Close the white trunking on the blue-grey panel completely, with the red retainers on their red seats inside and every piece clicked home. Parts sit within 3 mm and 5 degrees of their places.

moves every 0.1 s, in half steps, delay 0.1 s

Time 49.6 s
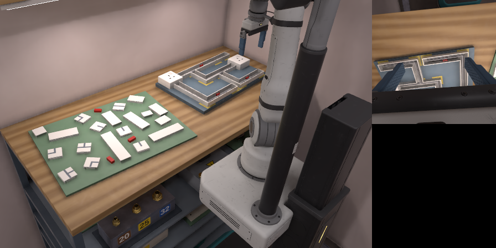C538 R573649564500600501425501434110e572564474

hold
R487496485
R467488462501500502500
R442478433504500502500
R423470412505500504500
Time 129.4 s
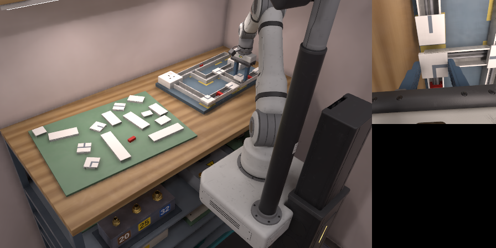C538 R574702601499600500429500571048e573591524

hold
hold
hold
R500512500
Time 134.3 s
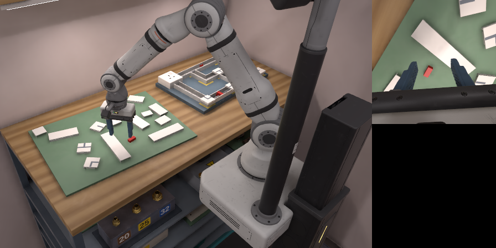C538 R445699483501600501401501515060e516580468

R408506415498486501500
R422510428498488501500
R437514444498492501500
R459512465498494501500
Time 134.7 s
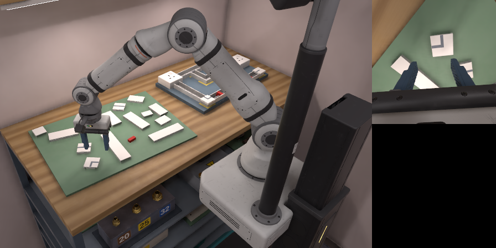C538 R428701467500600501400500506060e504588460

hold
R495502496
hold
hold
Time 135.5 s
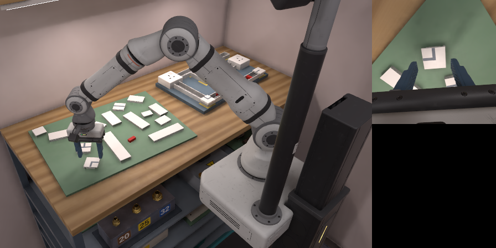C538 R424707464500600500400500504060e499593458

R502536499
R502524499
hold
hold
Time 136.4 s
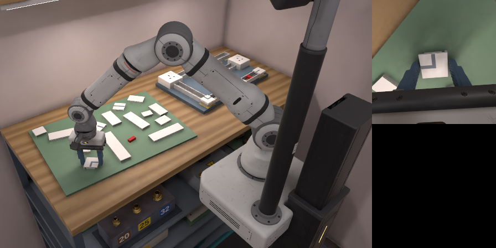C538 R424714464500600500400500504049e496597458

hold
hold
R500494500
R501468502500496500500
R507438510500490500500
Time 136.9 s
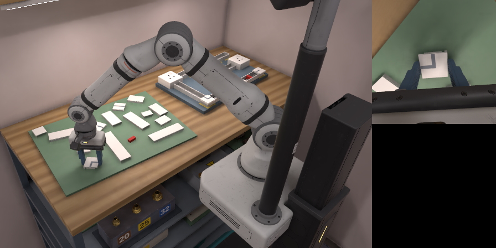C538 R424714464500600500400500504048e496597458

R528422537500476500500
R552430569500460500500
R571456594500452500500
R578480604500450500500
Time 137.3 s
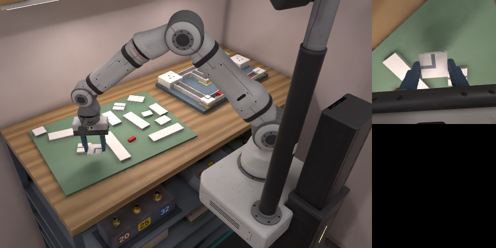C538 R429701471500600500401500488048e504588461

R582496609500450500500
R582500609500450500500
R583500608502450499500
R583500608502450499500
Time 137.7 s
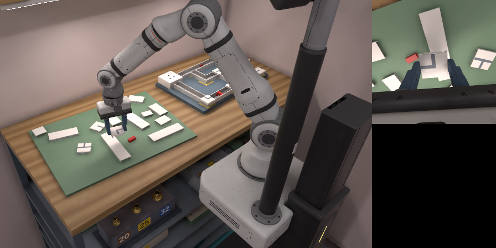C538 R446699492499600499411499454048e515582471

R582500609502450499500
R582500609500450500500
R582498609502450499500
R582498609502450499500
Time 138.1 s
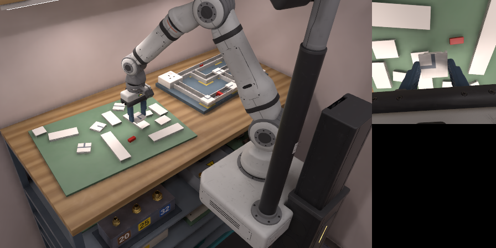C538 R462699514499600499433499426048e523579480

R582500609502450499500
R582502609500450500500
R582502609500450500500
R582500609502450499500
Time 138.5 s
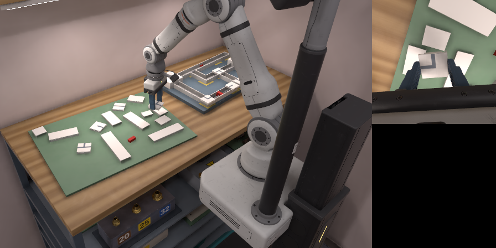C538 R479698536499600500463499407048e531578490

R582500609502450499500
R582500609502450499500
R581500612500450500500
R581500612500448500500
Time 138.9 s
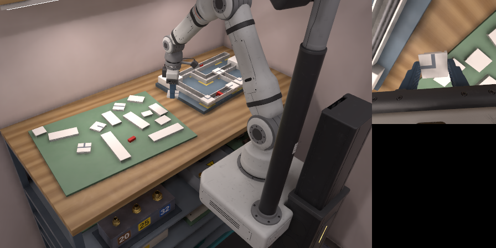C538 R496699558500600500497500400048e538580501

R580500610503448501500
R582500609503450501500
R582500609502450499500
R580502607502450499500
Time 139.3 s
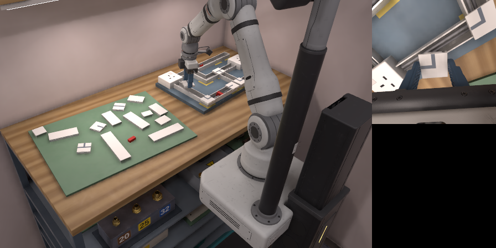C538 R512698581499600500532500405048e544586512

R573506600500454500500
R565508589501460502500
R553512570503468501500
R538512549502476499500
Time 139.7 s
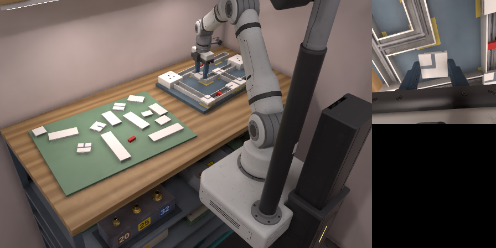C538 R528699601500600499561500421048e551594525

R521508527502486499500
R509506513500492500500
R503502505
hold
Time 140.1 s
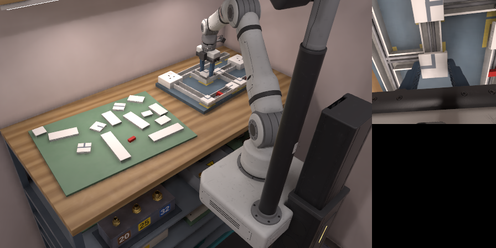C538 R533701608500600500570500429048e553599529

hold
hold
R500512500
R500524500
R500532500
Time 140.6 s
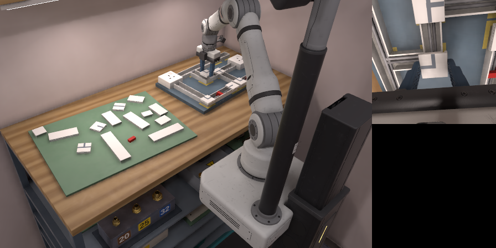C538 R534702609500600500570500429048e553599529

R500532500
R500528500
R500526500
R500524500
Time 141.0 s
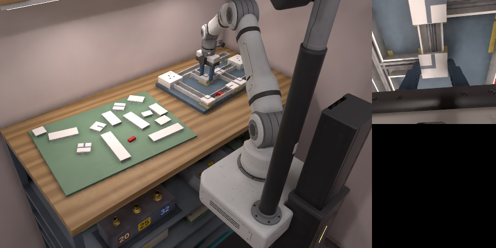C538 R533708608500600500570500429048e552602531

R500522500
R500510500
R500496500
R500494500
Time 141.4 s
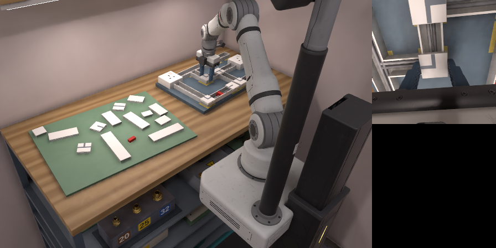C538 R533708608500600501570501429048e552601531

hold
R500492500
hold
R500492500499500498512
hold
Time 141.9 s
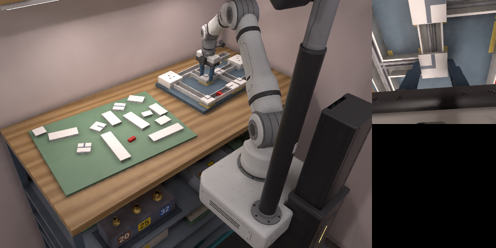C538 R533708608500600500570501429048e552601531

hold
hold
R499498498
R492476491
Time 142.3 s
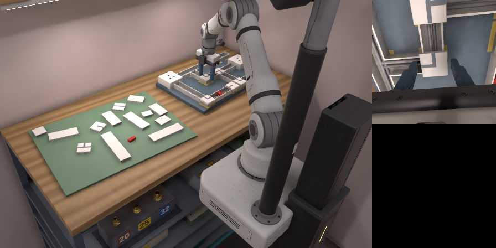C538 R533706609500600500570500429060e552601531

R480456477500496500500
R451458446501490502500
R425476418500484500500
R407490403500480500500
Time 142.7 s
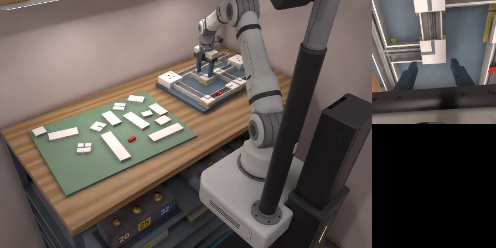C538 R529700604500600500573500431060e551596526

R404496401500478500500
R406500402498478501500
R408500401498480501500
R406500402498480501500
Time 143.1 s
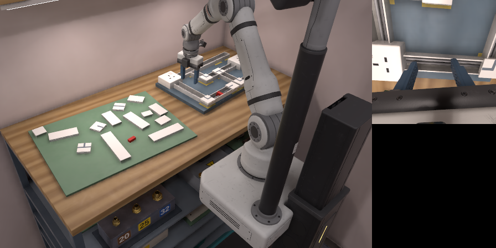C538 R510699584500600501582500443060e542588514

R406498402500480500500
R406500402500480500500
R406500402498480501500
R406500402498480501500
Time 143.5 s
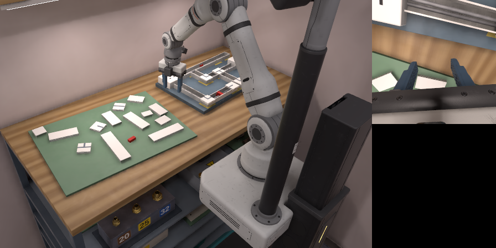C538 R490699564500600501589500455060e534584504

R406500402498480501500
R405500400500480500500
R405500400500480500500
R406498402498478501500
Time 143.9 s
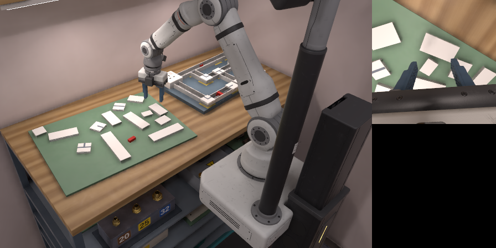C538 R471699544500600501595500468060e525583495

R407500403498478501500
R406500402498480501500
R406500402500480500500
R405500403500480500500
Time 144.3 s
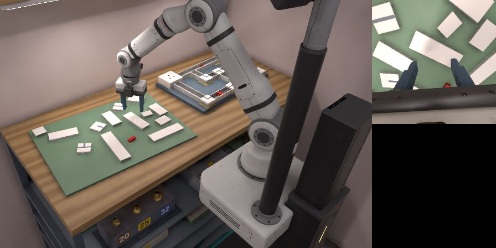C538 R452699523500600500598500482060e516585486

R406500402498480501500
R406500402498480501500
R407500403498480501500
R411504408500480500500
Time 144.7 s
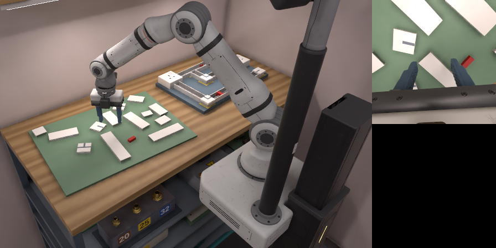C538 R433699503500600500600500497060e506590477

R418510415498482501500
R437514432498486501500
R455514451498490501500
R476508475
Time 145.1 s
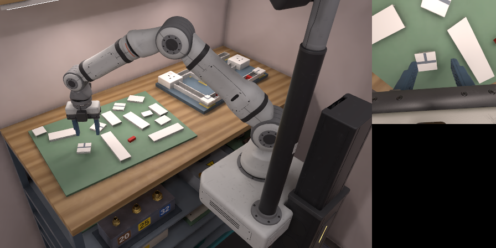C538 R416701486501600500600499509060e496599469

hold
R500498500501500502500
hold
hold
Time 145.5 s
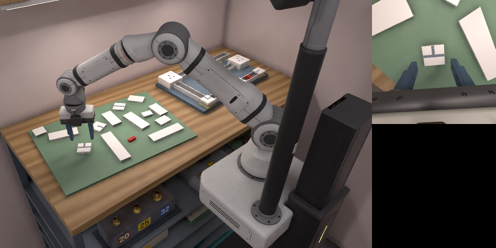C538 R413702483500600500599500511060e494601468

R498522501
R498542501
R498554501
R498548501500498500500
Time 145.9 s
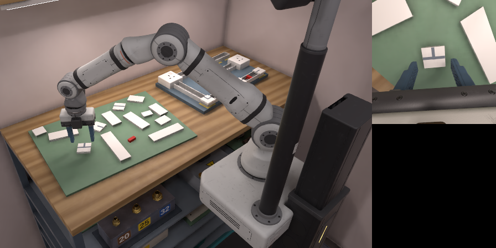C538 R413706483500600500599500512060e492602468

R501536502
R501524502
R500510500
hold
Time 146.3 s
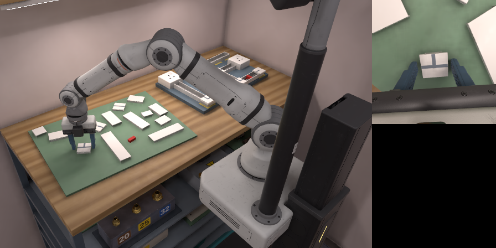C538 R413714483500600500599500512060e490606468

hold
R502500499500500500478
hold
hold
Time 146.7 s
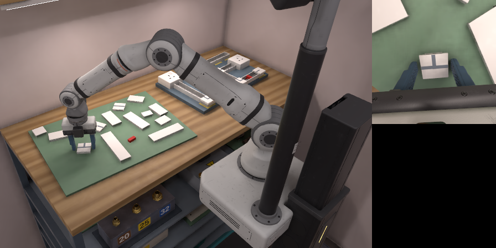C538 R413714483500600500599500512058e490606468

hold
hold
hold
R501482502500502500500
R502452503500506500500
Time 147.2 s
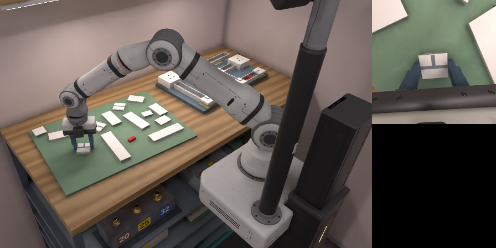C538 R413714483500600500599500512048e490606468

R515430521500518500500
R535424551500534500500
R556442583500546500500
R570468600500552500500
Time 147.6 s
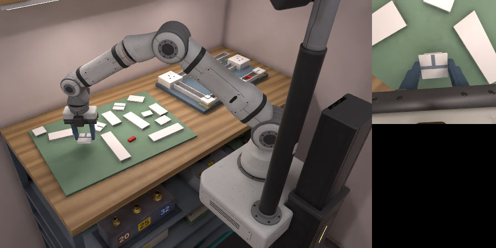C538 R416703488500600500600500500048e495599470

R577490605499552498500
R576498608499552498500
R576498608502552499500
R578500607502552499500
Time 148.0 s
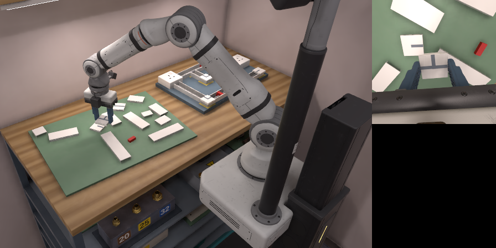C538 R431699509500600499593500464048e505592480

R576498608502552499500
R576500608500552500500
R576500608502552499500
R578500607502552499500
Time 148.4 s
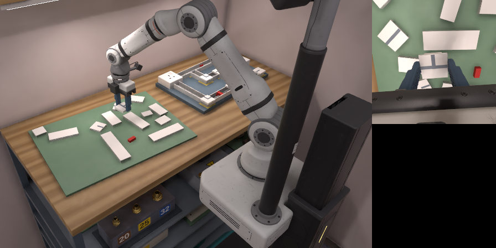C538 R446699531500600500574500432048e513590490

R576498608502550499500
R576498608500552500500
R576500608500552500500
R576500608502552499500
